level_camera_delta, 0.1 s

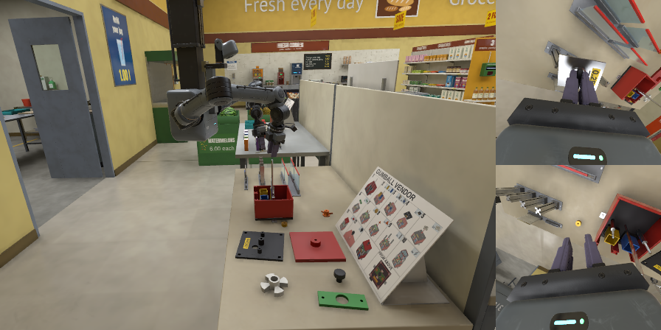R 107 376 1306, -15 95 27, 45 31 -84, 26. L 75 437 1640, 13 94 -31, 35 -34 -87, 9. Base. Camera 631, -1 32 95, 100 3 0

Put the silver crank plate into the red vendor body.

R515496508503496501500 L504497448482498493491 B500500500
